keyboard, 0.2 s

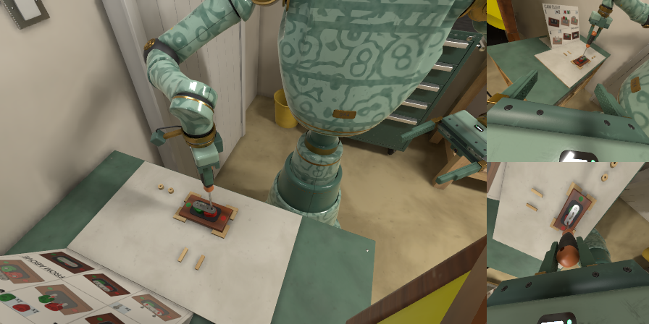R -96 484 387, -1 100 -1, -37 0 93, 33. L 388 403 368, -90 39 -21, -24 -5 97, 110. Base. Camera 709, -1 75 66, 100 1 0

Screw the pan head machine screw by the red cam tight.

R> d1 s1 e26 x9
